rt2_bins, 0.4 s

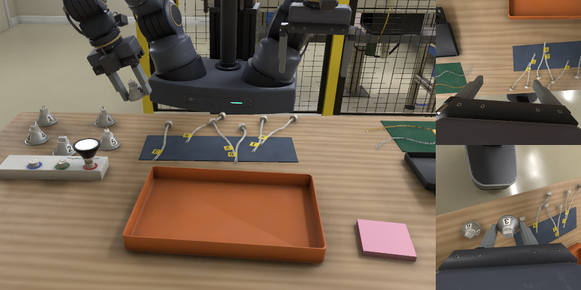R 466 -137 84, -16 34 -93, 2 94 34, 48. L 502 257 179, 0 0 -100, 0 -100 0, 110. Camera 1336 219 450, -86 -16 -48, -18 98 0

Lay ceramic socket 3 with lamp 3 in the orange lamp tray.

0 130 120 137 141 164 82 166 128 128 128 128 128 128 0
